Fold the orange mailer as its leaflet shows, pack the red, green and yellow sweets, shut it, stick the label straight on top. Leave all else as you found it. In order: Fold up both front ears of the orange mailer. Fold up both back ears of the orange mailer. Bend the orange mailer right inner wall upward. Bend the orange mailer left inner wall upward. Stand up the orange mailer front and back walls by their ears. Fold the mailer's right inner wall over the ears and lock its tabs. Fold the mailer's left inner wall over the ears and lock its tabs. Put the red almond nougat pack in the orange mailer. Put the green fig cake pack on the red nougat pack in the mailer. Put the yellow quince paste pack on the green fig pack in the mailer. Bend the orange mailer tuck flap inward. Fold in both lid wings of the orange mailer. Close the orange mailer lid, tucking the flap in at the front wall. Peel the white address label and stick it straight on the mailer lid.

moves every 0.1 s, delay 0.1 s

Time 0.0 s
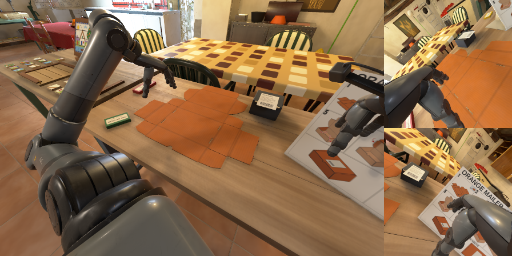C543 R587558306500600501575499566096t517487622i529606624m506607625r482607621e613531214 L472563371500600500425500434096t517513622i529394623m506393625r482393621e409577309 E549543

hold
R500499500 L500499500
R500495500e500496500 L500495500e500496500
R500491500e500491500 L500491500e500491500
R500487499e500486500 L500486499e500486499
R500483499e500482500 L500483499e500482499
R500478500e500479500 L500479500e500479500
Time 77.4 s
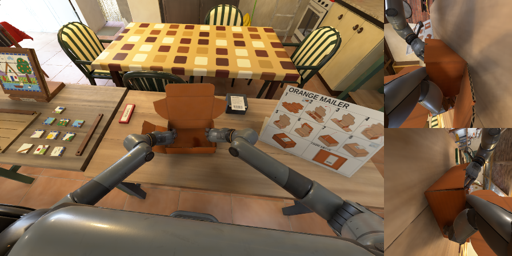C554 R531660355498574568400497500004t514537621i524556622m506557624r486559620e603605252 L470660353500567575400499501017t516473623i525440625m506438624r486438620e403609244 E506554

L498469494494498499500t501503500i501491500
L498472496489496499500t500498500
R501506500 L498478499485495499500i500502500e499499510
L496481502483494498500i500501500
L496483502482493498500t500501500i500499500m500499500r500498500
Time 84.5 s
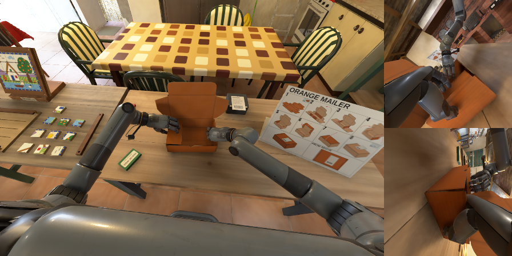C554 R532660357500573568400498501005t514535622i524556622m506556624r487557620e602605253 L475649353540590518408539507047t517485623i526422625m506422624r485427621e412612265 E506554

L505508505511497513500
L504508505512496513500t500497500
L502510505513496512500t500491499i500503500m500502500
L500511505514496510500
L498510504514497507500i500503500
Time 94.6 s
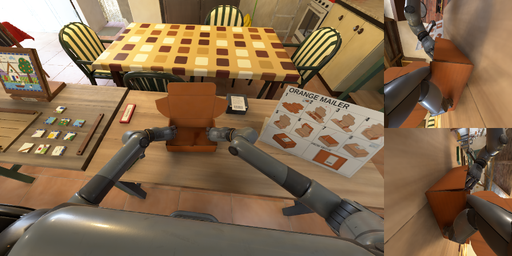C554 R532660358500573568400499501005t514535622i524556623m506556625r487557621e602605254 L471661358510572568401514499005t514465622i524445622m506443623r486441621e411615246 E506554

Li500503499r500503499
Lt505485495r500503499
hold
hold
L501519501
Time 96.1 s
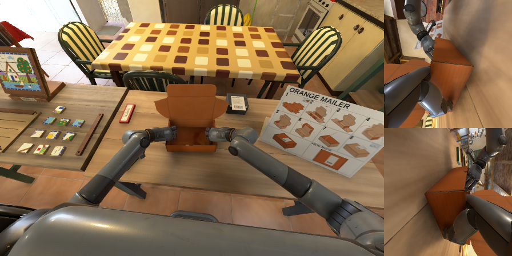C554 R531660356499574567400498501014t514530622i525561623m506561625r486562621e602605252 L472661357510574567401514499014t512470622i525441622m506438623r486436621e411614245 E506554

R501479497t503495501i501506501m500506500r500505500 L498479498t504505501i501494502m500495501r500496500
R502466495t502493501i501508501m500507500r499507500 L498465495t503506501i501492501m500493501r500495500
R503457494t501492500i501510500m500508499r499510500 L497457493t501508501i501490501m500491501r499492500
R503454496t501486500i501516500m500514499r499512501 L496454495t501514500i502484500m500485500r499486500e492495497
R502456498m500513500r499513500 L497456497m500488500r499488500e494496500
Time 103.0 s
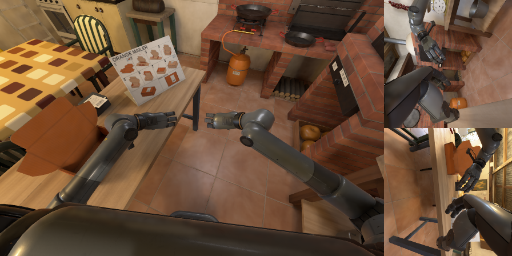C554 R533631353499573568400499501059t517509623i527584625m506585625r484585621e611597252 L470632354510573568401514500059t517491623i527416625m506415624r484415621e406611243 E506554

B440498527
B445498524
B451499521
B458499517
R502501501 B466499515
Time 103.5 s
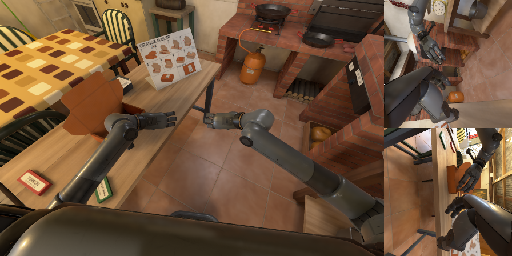C554 R533631353499573568400499501059t517509623i527584625m506585625r484585621e611597252 L470631354510572568401514500059t517491623i527416625m506415624r484415621e406612243 E506554

R501501501 B475499512
L501501502 B484500506
hold
hold
hold
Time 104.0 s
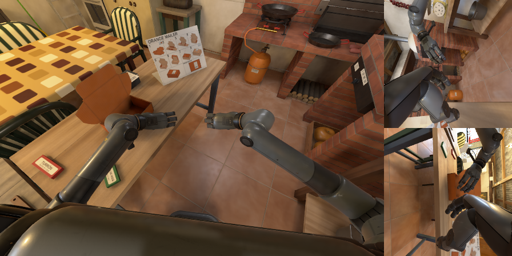C554 R533631353499573568400498501059t517509623i527584625m506585625r484585621e611597252 L470631354510573568401514500059t517491623i527416625m506415624r484415621e406612243 E506554

hold
hold
hold
L500500500
hold
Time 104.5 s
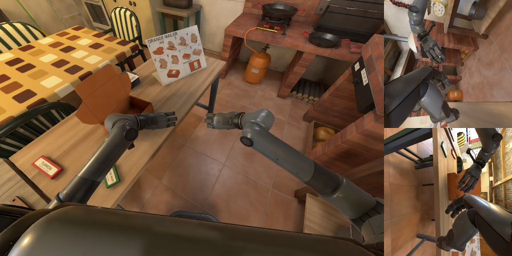C554 R533631353499573568400498501059t517509623i527584625m506585625r484585621e611597252 L470632354510573568401514500059t517491623i527416625m506415624r484415621e406612243 E506554

hold
hold
E501500
E516496
E545489
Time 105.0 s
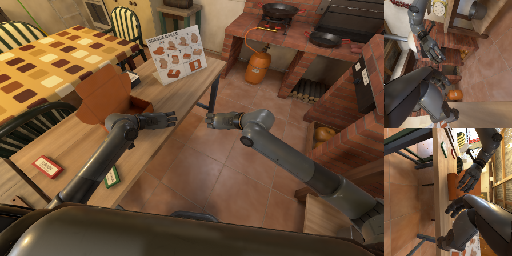C554 R535631352500573568400498502059t517509623i527584625m506585625r484585621e611597250 L472632354511573568401514501059t517491623i527416625m506415624r484415621e407612244 E507554

E578481
E601475
E606473
E592476
E560484
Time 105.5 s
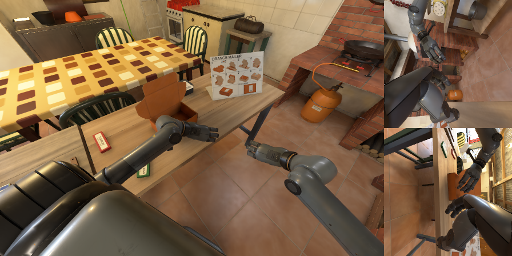C547 R586633322531574560412498548059t517509623i527584625m506585625r484585621e607599196 L531634353541573555412514546059t517491623i527416625m506415624r484415621e423614285 E534547

hold
hold
hold
hold
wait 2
L492500502499498500500t500502500i500498500m500498500r500498500
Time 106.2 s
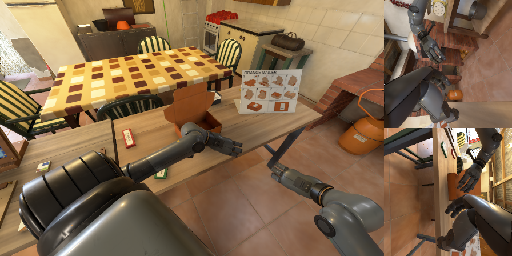C545 R595634313538574556418498557059t517509623i527584625m506585625r484585621e603600185 L544634349547573551418514555059t517491623i527416625m506415624r484415621e429614293 E540546

L482501506497496501500t500507500i501493500m500493500r499493500
L469502510495494501500t500510500i501490500m500490500r499490500
L458502513493492502500
L451502515492490502500e477489483
L449503517491489502500e479490482
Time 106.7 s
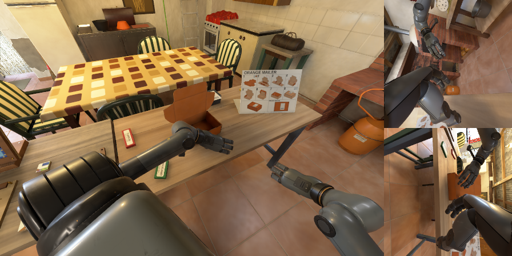C545 R595634313537574557418498557059t517509623i527584625m506585625r484585621e603600185 L528635353540578549412517545078t516500623i528406625m506406624r483406621e419610287 E540546

L448504517491488502500e481489483
L448503518491488503500e482488485
L448503517491489503500e485488488
L447503518491489503500e486489489
L447503518491489503500
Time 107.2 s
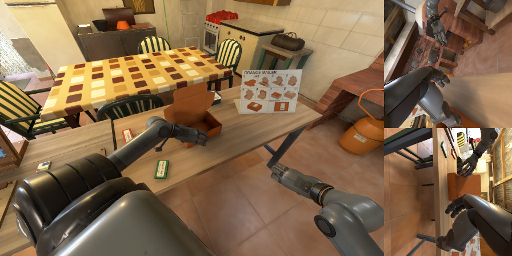C545 R595634313537573557418498557059t517509623i527584625m506585625r484585621e603600185 L499637362527587542404519522079t516501623i528406625m506405624r483405621e410604279 E540546

L448503518492489502500
L448503517492489502500
L448504517491489503500
L448503518491489503500
L448503518491489503500
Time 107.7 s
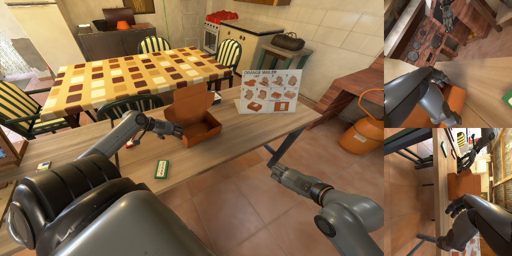C545 R595634313537573557418498557059t517509623i527584625m506585625r484585621e603600185 L473639371517593532402517501079t516501623i528406625m506405624r483405621e406600277 E540546

L447504518491488503500
L447504518491488502500
L447503518492489502500
L448503518492489503500
L447503518491489503500
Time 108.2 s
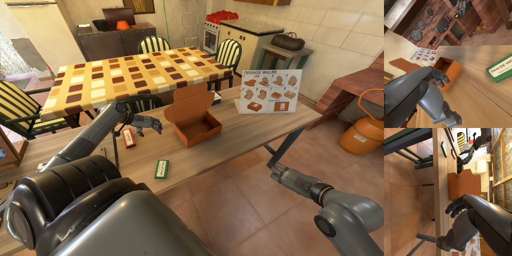C545 R595634313537573557418498557059t517509623i527584625m506585625r484585621e603600185 L444640380508598519403512477079t516501623i528406625m506405624r483405621e403595281 E540546

L447504518491489503500
L448506518492489503500
L449509517493490503500
L456512515494493502500
L464513512496495502500
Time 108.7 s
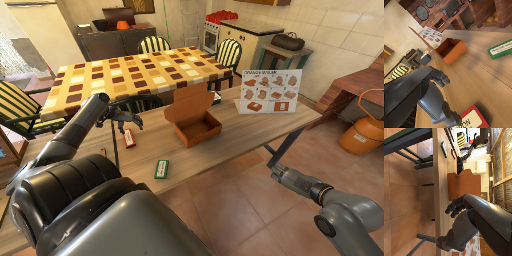C545 R595634313537573557418498557059t517509623i527584625m506585625r484585621e603600185 L413644390501600503410502456079t516501623i528406625m506405624r483405621e404589296 E540546

L477511507
L489507503500499501500
L496503501
hold
hold
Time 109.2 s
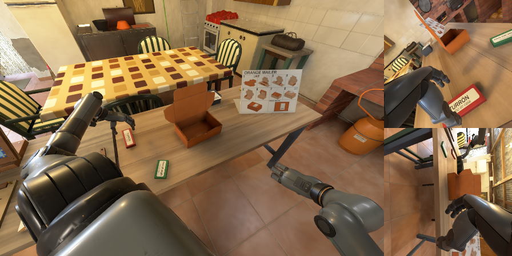C545 R595634313538574556418498557059t517509623i527584625m506585625r484585621e603600185 L404648392500600500412500453079t516501623i528406625m506405624r483405621e406588300 E540546

hold
L501506500
L501513500t500496500i500502500m500503500r500502500
L501521501t500493500i500504500m500505500r500505500
L500527501i500504500m500505500
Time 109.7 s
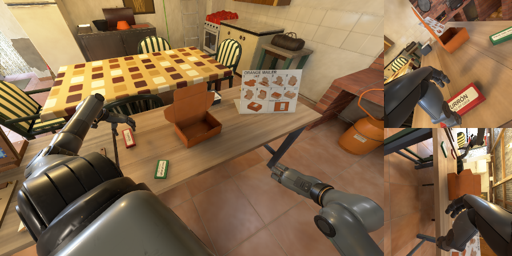C545 R595634313538573556418498557059t517509623i527584625m506585625r484585621e603600185 L404654393500600500412500453074t517498623i528408625m506408624r483407621e408590302 E540546

L500529500t500494500i500504500m500505500r500505500
L501525500t500494500i500505500m500505500r500505500
L501517500t500494500i500505500m500505500r500505500
L500510500t500495500i500505500m500505500r500505500
L499505500t500501500i500505500m500505500r500505500
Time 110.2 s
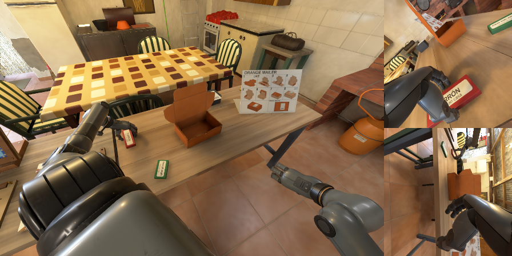C545 R595634313538574556418498557059t517509623i527584625m506585625r484585621e603600185 L404665393500600500412500453058t517490623i527415625m506415624r484415621e412593305 E540546

Lt500501500i500505500m500505500r500505500
L500500500i500505500m500505500r500505500
Li500505500m500505500r500505500
Li500505500m500499500r500505500
Li500505500r500505500
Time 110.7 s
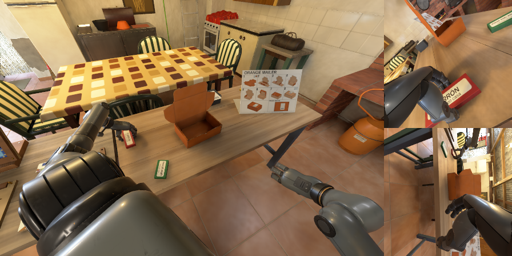C545 R595634313538574556418498557059t517509623i527584625m506585625r484585621e603600185 L404666393500600500412500453054t516491623i526421625m506421625r485422621e412593306 E540546

Lt500496500i500501500m500501500r500505500
Lt501490500i500502500m500504500r500501500
Lt501484499i500505499m500505499r500501500
Lt501484499i500506499m500504499r500502499
L500499500t501485499i499508499m500505499
L501495500t500486499i499509499
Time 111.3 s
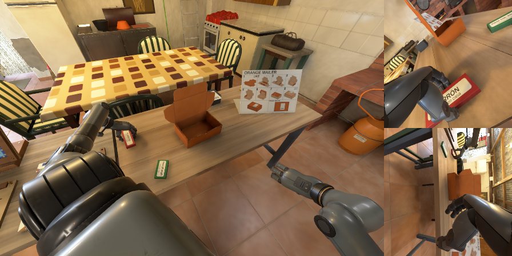C545 R595634313538574556418498557059t517509623i527584625m506585625r484585621e603600185 L404666393500600500412500453050t517489623i526423625m506423624r485424621e413593306 E540546

L501488500
L500476499499499500500r500502500
L500464499499498500500e484488487
L505456500500496500500e481487482
L513454499500493500500e482489479
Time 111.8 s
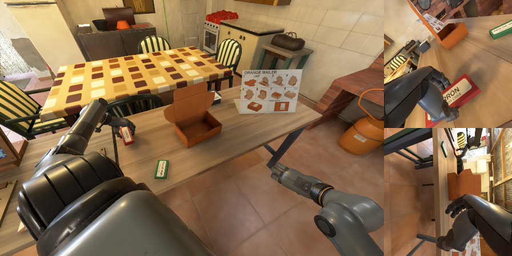C545 R595634313538574556418499557059t517509623i527584625m506585625r484585621e603600185 L405654393500600499413500451049t516489624i526423625m506423624r485424621e406589299 E540546

L525461498500489500500
L537471497500486500500
L547483496500484499500
L554491495500483499500
L557497494500482499500
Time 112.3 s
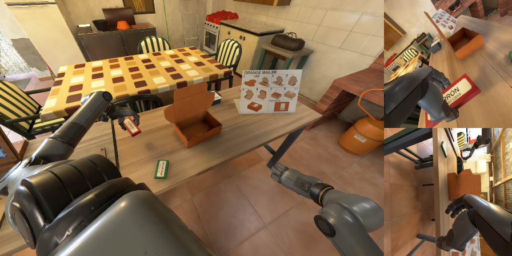C545 R595634313538574556418499557059t517509623i527584625m506585625r484585621e603600185 L423638391499600499427499431049t516489624i526423625m506423624r485424621e401589287 E540546

L558498494500482499500
L557499493500482499500
L557499492500482499500
L556499490500482500500
L556498489500482500500
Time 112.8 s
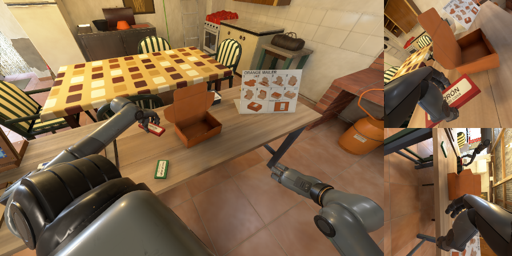C545 R595634313538574556418499557059t517509623i527584625m506585625r484585621e603600185 L453638387500600499455499411049t516489624i526423625m506423624r485424621e406597285 E540546

L555498490500482499500
L554499492501482499500
L553499499501482500500
L552498508500482500500
L550499519499483500500
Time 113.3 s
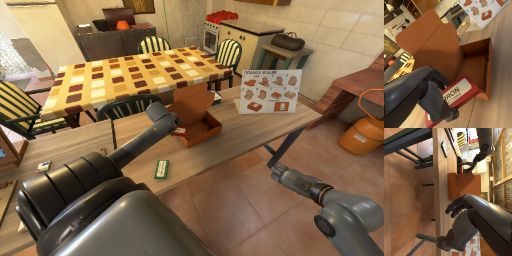C545 R595634313538573556418499557059t517509623i527584625m506585625r484585621e603600185 L483637385500600500487500401049t516489624i526423625m506423624r485424621e423609296 E540546

L547500528500483500500
L544501533500482500500
L541504534500483500500
L534514531500485500500
L527526525501486500500
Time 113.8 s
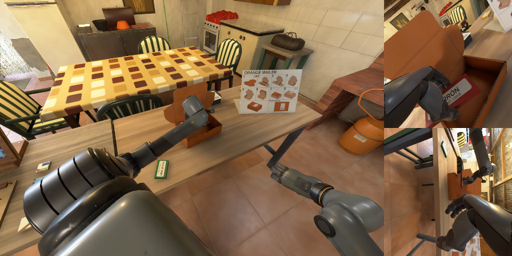C545 R595634313538574556418499557059t517509623i527584625m506585625r484585621e603600185 L507639400500600499520499402049t516489624i526423625m506423624r485424621e452611314 E540546

L517537516501490500500
L509542509501494500500
L503540503
L499534500500499499500t501489499i500505499m500503500e502502497
L498525499t500496500i500502500m500501500r500501500
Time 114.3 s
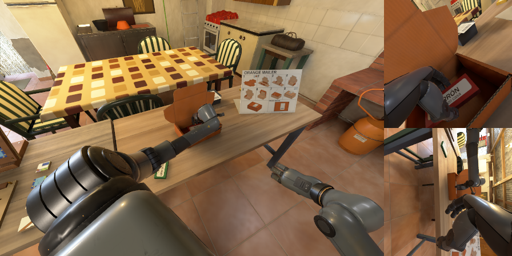C545 R595634313538574556418498557059t517509623i527584625m506585625r484585621e603600185 L514659406499600500534500406049t516489624i526423625m506423624r485424621e462612315 E540546

L498516500t500501500i500499500m500499500r500499500
L499508500t500501500i500499500m500499500r500498500
Lt500501500i500498500m500498500r500498500
L500500499t500502500i500498500m500497500r500497500
Lt500505500i501493500m500493500r499493500
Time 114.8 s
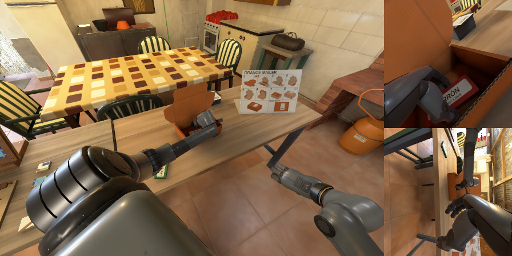C545 R595634313538574556418498557059t517509623i527584625m506585625r484585621e603600185 L514665407500600500534500406054t516492624i526421625m506421625r485422621e462612315 E540546

Lt500508500i501489500m500490500r499489500
Lt501504500i501491500
Lm500495500
L499499500
L500493499t500499500
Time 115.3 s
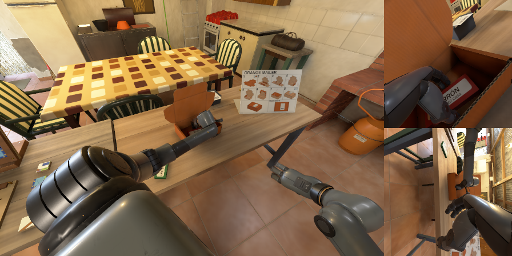C545 R595634313538574556418498557059t517509623i527584625m506585625r484585621e603600185 L514665407500600499534499406070t517497624i527410625m506411625r484411621e462612315 E540546

L500484499t500502500i500497500m500496500r500496500
L501471498500502500500t500506500i501494500m500493500r499493500
L502461497500504500500m500494500
L500460494500508500500
L496465491500512500500
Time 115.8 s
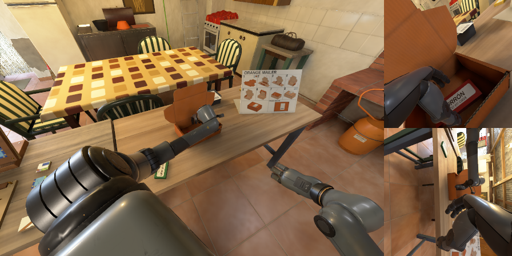C545 R595634313537574556418498557059t517509623i527584625m506585625r484585621e603600185 L515651405500600500530500404082t517502624i528405625m506404625r483404621e458611316 E540546

L489475486500516500500
L482485483500518500500e463500490
L477493481500519500500e458498486
L474497480499519500500
L473499480499518500500
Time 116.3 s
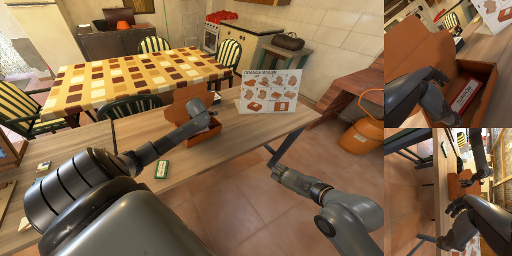C545 R595634313537574556418498557059t517509623i527584625m506585625r484585621e603600185 L506641397500600500498500400083t517503624i528404625m506404625r483404621e439611309 E540546

L474500480500518500500
L474500480500519500500
L473500480500519500500
L473500479500519500500
L474500479500518500500
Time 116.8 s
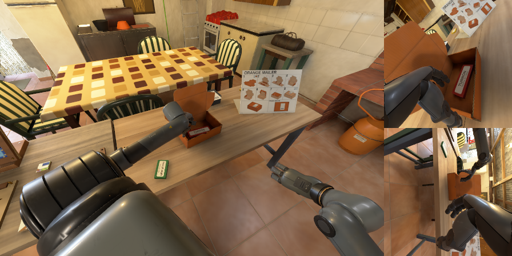C545 R595634313537574556418498557059t517509623i527584625m506585625r484585621e603600185 L492641386500600500463500407083t517503624i528404625m506404625r483404621e418605297 E540546

L475500479499518500500
L476500478499518500500
L478500477500519500500
L480501477500519500500
L483501477500519500500
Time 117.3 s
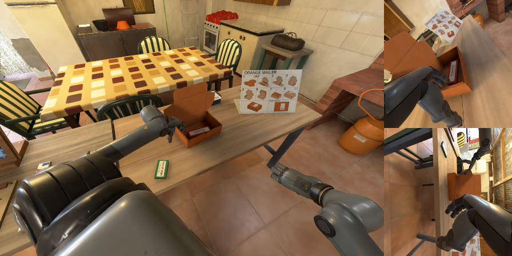C545 R595634313537574556418498557059t517509623i527584625m506585625r484585621e603600185 L479641374500600501432500426083t517503624i528404625m506404625r483404621e403593286 E540546

L485501477499518500500
L487501477499518500500
L488501476500519500500
L488501476500519500500
L489501475499519500500
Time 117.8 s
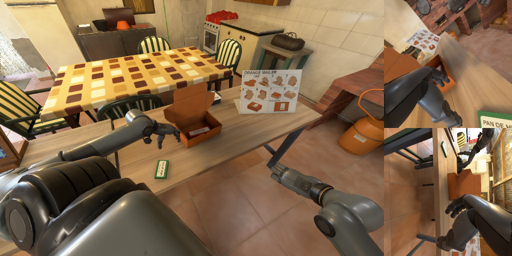C545 R595634313537574556418498557059t517509623i527584625m506585625r484585621e603600185 L471642361500600501411500455083t517503624i528404625m506404625r483404621e396583280 E540546

L490502475499519500500
L490503476500519500500
L489505476500518500500
L489507475500517500500
L490510476500515500500
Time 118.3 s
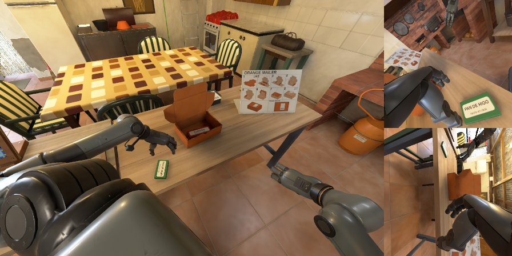C545 R595634313537574556418498557059t517509623i527584625m506585625r484585621e603600185 L465644347500600501401500488083t517503624i528404625m506404625r483404621e393578274 E540546

L492511479499511501500
L494509486499506501500
L497506492500503500500
L499503497500501500500
hold
